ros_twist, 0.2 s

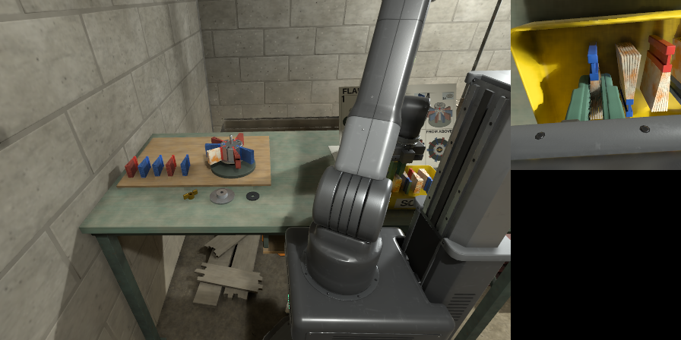R -194 -346 48, 0 0 -100, -100 -3 0, 11. Base. Camera 214 399 558, 4 -84 -54, -100 -3 -3

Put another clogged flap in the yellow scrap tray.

twist: {linear: {x: 0.003, y: -0.001, z: -0.027}, angular: {x: 0.00, y: 0.00, z: 0.00}}
gripper: {position: 0.000}
cmd_vel: {linear: {x: 0.000, y: 0.000}, angular: {z: 0.00}}
